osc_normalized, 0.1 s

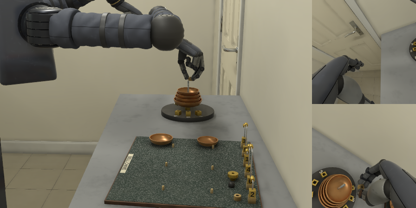R 548 -207 149, 0 -1 -100, 81 -59 0, 7, tips 14 35 124, 24 57 125, 6 57 126, -10 42 57, -22 41 52. L 484 105 247, 0 0 -100, -100 0 0, 96, tips 15 12 123, 21 -106 124, 4 -106 125, -13 -107 122, -28 -104 102. Base. Camera -248 -1460 491, 45 85 -29, 88 -47 0

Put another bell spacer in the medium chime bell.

[0.024, 0.062, -0.013, 0.000, 0.000, 0.000, 1.00, 0.000, 0.000, 0.000, 0.000, 0.000, 0.000, 0.000, 0.000, 0.000, 0.000, 0.000, 0.000, 0.000, 0.000, 0.000, 0.000, 0.000, 0.000, 0.000, 0.000, 0.000, -1.00, 0.000, 0.000, 0.000, 0.000, 0.000, 0.000, 0.000, 0.000, 0.000, 0.000, 0.000, 0.000, 0.000, 0.000, 0.000, 0.000, 0.000, 0.000]
